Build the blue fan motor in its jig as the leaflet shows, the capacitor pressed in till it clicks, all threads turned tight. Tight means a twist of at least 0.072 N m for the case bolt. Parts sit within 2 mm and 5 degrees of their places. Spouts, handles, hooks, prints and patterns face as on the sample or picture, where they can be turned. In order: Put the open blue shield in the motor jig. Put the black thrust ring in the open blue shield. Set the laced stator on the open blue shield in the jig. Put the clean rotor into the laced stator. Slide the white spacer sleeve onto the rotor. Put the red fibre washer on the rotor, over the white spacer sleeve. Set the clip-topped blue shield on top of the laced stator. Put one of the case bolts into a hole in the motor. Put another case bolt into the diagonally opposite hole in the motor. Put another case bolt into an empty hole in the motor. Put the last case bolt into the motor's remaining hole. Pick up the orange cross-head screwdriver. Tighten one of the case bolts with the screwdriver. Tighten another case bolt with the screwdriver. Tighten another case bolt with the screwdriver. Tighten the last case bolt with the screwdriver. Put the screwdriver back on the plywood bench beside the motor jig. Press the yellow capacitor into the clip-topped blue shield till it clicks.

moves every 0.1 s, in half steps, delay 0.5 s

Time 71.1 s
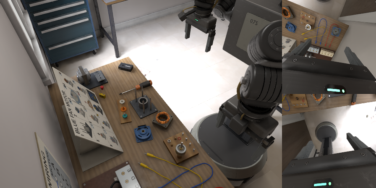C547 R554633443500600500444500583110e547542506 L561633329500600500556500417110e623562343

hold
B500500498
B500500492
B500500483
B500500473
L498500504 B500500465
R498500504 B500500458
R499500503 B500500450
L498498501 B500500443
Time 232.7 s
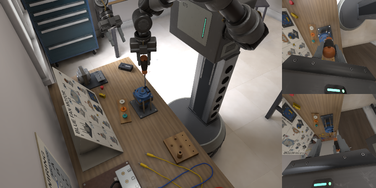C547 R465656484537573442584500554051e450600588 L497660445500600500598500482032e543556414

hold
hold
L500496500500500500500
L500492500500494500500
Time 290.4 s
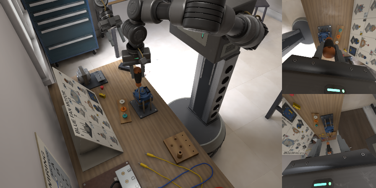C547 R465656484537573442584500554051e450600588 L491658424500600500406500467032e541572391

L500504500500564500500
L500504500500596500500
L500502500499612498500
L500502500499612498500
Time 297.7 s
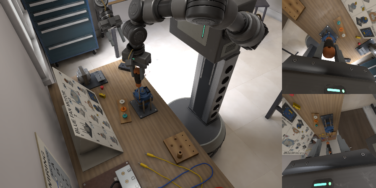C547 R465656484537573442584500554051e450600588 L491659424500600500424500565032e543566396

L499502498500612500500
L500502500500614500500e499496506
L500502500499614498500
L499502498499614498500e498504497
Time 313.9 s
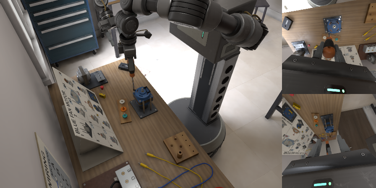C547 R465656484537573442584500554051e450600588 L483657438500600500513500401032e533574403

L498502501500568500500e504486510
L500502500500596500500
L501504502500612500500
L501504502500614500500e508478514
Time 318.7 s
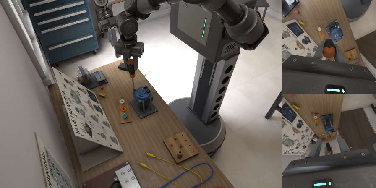C547 R465656484537573442584500554051e450600588 L483658438500600500599500489032e538560414

L501498502501390502500
L501498502500392500500
L500498500500390500500e494516487
L500500500500390500500
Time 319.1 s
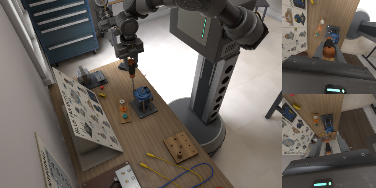C547 R465656484537573442584500554051e450600588 L483658438500600500578500562032e537564410

L503500501500390500500
L503500501500390500500
L500498500500390500500
L500500500500390500500e494518490
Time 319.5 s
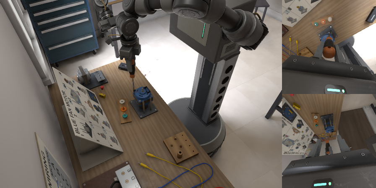C547 R465656484537573442584500554051e450600588 L483658438500600500512500599032e535568406

L500500500500390500500e499502498
L501500502500390500500e500500500
L501498502500390500500e503492505
L500498500500390500500
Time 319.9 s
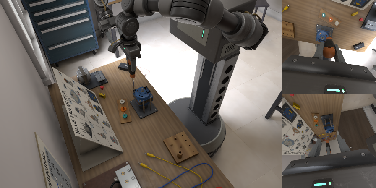C547 R465656484537573442584500554051e450600588 L483658438500600500438500579032e533573403

L500498500500390500500e503496501
L500500500500392500500e502498499
L500500500500400500500
L500502500500418500500
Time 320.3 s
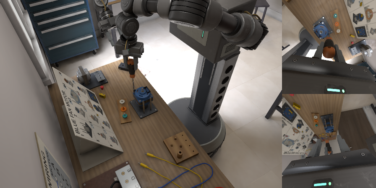C547 R465656484537573442584500554051e450600588 L483658438500600500401500512032e533573403

L500504500500464500500
L502504499500516500500
L502504499501564502500
L500504500500594500500
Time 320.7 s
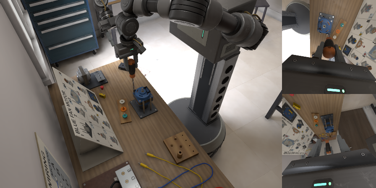C547 R465656484537573442584500554051e450600588 L483658438500600500420500441032e533573403

L500502500500610500500
L500502500500614500500
L500502500500616500500
L500502500500614500500e508478516
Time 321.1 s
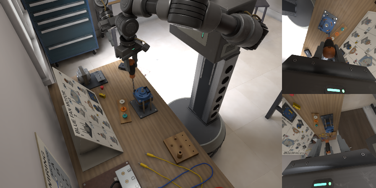C547 R465656484537573442584500554051e450600588 L483659438500600500418500442032e533574402

L501502502500612500500
L501502502498612501500
L500502500500612500500
L499502498500612500500e509478518
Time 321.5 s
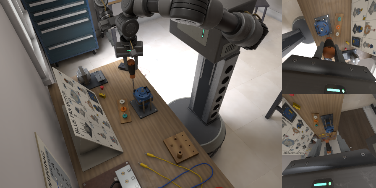C547 R465656484537573442584500554051e450600588 L483659438500600500402500518032e534571404

L499502498500612500500
L500502500500608500500
L500502500500582500500
L500502500500556500500
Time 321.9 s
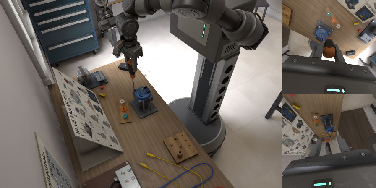C547 R465656484537573442584500554051e450600588 L483659438500600500444500583032e535567408

L500502500500542500500
L500502500500538500500
L500502500500536500500e504492510
L500502500500540500500
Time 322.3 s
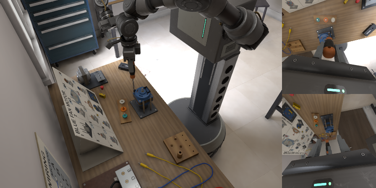C547 R465656484537573442584500554051e450600588 L483659438500600500513500599032e537563411

L500502500500566500500
L500502500500594500500
L500502500500610500500e503494508
L500502500500610500500e500504496
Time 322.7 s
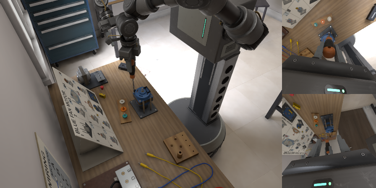C547 R465656484537573442584500554051e450600588 L483659438500600500541500591032e537562413

L500502500500612500500
L499502498500612500500e501498502
L500502500500614500500e498502497
L500502500500612500500
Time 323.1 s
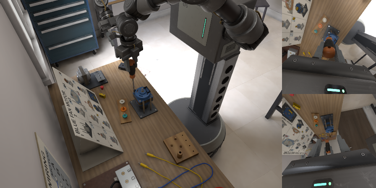C547 R465656484537573442584500554051e450600588 L483659438500600500585500552032e538559416

L500502500500612500500
L500502500500604500500
L500502500500568500500
hold
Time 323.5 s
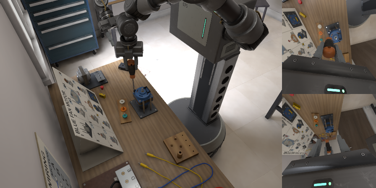C547 R465656484537573442584500554051e450600588 L483659438500600500597500475032e538559416

hold
L500502500500500500500
hold
hold
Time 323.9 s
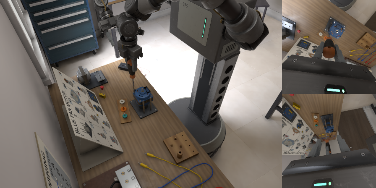C547 R465656484537573442584500554051e450600588 L483659438500600500560500420032e539557419

L500498500500500500500
L499494498500494500500
L499492498500458500500
L500494500500416500500
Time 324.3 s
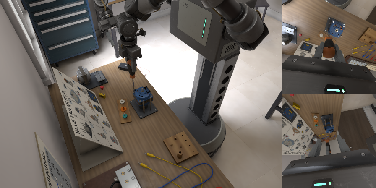C547 R465656484537573442584500554051e450600588 L483659438500600500557500418032e539557419

L500498500501394502500
L500500500501390502500
L500500500500392500500
L500498500500390500500
L502500499500390500500
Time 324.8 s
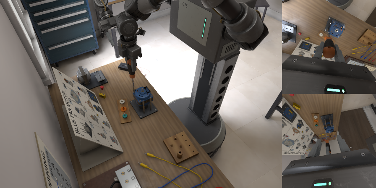C547 R465656484537573442584500554051e450600588 L483658438500600500572500430032e539558417

L502500499500392500500e496516482
L502500499500390500500
L500498500500390500500
L501498502501390502500
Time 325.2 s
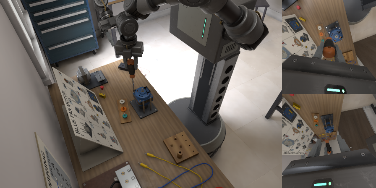C547 R465656484537573442584500554051e450600588 L483658438500600500600500501032e537562412

L500498500500390500500
L502500499500390500500e492518486
L501500502500390500500
L501500502500392500500
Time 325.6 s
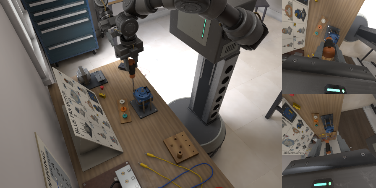C547 R465656484537573442584500554051e450600588 L483658438500600500570500571032e536566408

L501500502500390500500
L500500500500392500500e496514493
L500498500500390500500e500500500
L502498499500390500500
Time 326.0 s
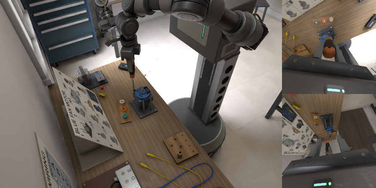C547 R465656484537573442584500554051e450599588 L483658438500600500499500600032e534570405

L501498502500388500500e501496502
L501500502500388500500e501498502
L500498500500392500500e502496503
L500500500500390500500e502500499
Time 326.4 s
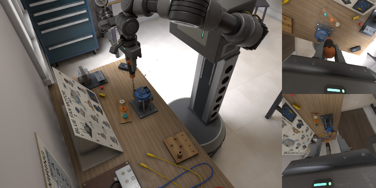C547 R465656484537573442584500554051e450600588 L483659438500600500429500571032e533573403

L500500500500392500500e499502498
L500500500500400500500e500498500
L500502500500418500500
L502504499500466500500
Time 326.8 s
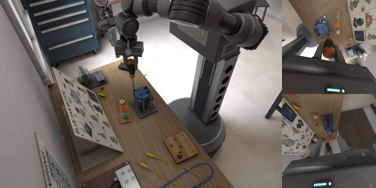C547 R465656484537573442584500554051e450600588 L483658438500600500400500499032e533573403

L500504500500516500500e503496501
L500504500500564500500
L500504500500596500500
L500502500500610500500
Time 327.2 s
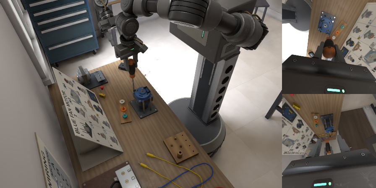C547 R465656484537573442584500554051e450599588 L483659438500600500426500432032e533573403

L500502500500614500500
L500502500500612500500
L502502499500614500500
L502502499501614502500
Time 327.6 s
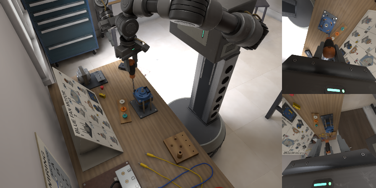C547 R465656484537573442584500554051e450599588 L483659438500600500415500448032e533572404

L502502499500612500500e511478517
L500502500500612500500
L500502500500612500500
L500502500498614501500
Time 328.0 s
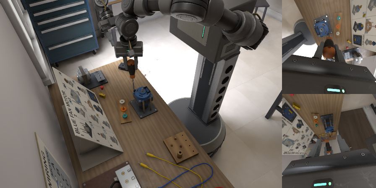C547 R465656484537573442584500554051e450600588 L483659438500600500403500525032e535568407

L500502500500614500500e509478525
L500502500500612500500
L500502500500614500500
L500502500500614500500e502492511
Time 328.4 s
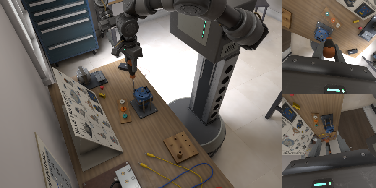C547 R465656484537573442584500554051e450600588 L483659438500600500450500587032e536564410

L500502500500614500500e500498504
L500502500500612500500e499502498
L499502498500610500500
L499502498500614500500e497500499
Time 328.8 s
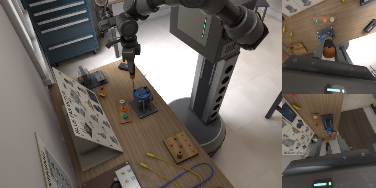C547 R465656484537573442584500554051e450600588 L483659438500600500528500596032e538560415

L500502500500614500500e499502498
L498502501500612500500e498504497
L498502501500612500500
L500502500500612500500
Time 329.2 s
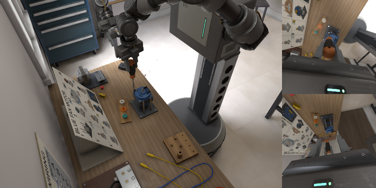C547 R465656484537573442584500554051e450600588 L483659438500600500589500546032e538559416

L500502500500604500500
L500502500500568500500
L500502500500526500500
hold
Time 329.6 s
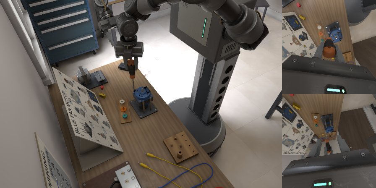C547 R465656484537573442584500554051e450600588 L483659438500600500595500468032e538559416

hold
L500498500500500500500
L500494500500494500500
L499492498500458500500
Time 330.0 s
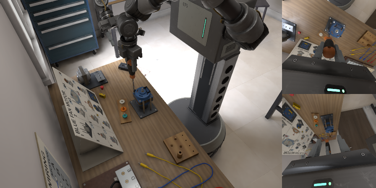C547 R465656484537573442584500554051e450600588 L483659438500600500560500420032e539557419

L499494498500416500500
L500498500501394502500
L500500500501390502500
L502500499500390500500
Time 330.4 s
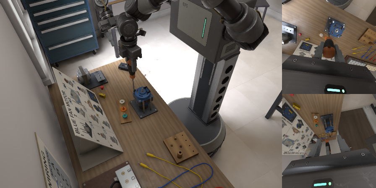C547 R465656484537573442584500554051e450600588 L483659438500600500560500420032e539557419

L500498500500392500500
L500500500500390500500
L500500500500390500500
L502500499500390500500
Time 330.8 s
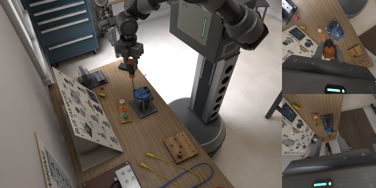C547 R465656484537573442584500554051e450600588 L483659438500600500597500475032e538560414

L502498499500392500500
L501498502500392500500
L501498502501390502500
L501500502500388500500e495518484
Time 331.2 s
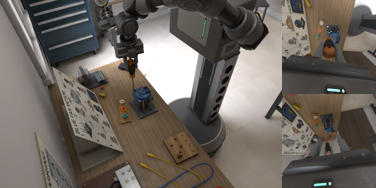C547 R465656484537573442584500554051e450600588 L483659438500600500586500550032e536564410

L502500499500390500500
L500500500500392500500
L500500500500392500500
L500498500500390500500e498506497
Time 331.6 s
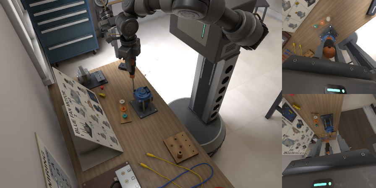C547 R465656484537573442584500554051e450600588 L483658438500600500526500597032e535569406

L501498502500390500500e501498502
L503498501500390500500e500500500
L503500501500392500500e500498500
L500500500500392500500
